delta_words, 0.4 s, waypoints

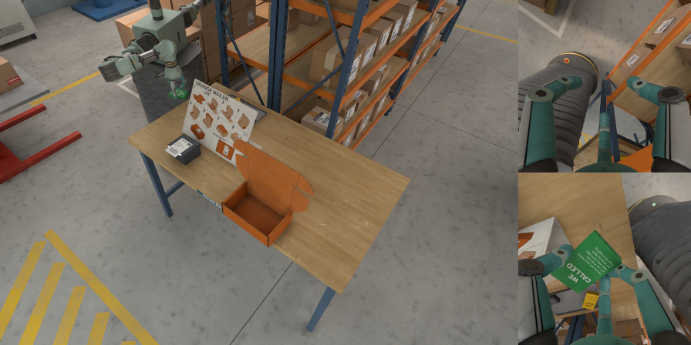R -437 983 1412, 0 100 0, -5 0 100, 42, tips 0 -58 146, 1 12 145, -15 9 143. L -236 973 2151, 0 100 0, 88 0 47, 74, tips 0 45 147, 39 -23 147, -39 -23 147. Base. Camera 1952, 1 76 64, 100 -1 0

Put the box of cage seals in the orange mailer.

R right 0 close 15t500513500i494485493m500500500 L right 0 tipaway 0 close 1t500500500i500500500m500500500 B469381463
